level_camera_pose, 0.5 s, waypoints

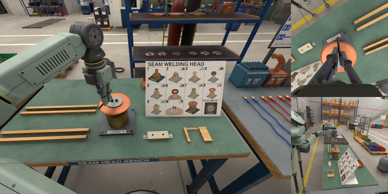R -168 341 393, 1 100 -1, -91 1 42, 8. Base. Head -4 40. Camera 538, 0 64 77, 100 0 0
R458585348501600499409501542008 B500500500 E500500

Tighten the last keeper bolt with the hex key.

R456585350500600500413500550000 B499500500 E499500
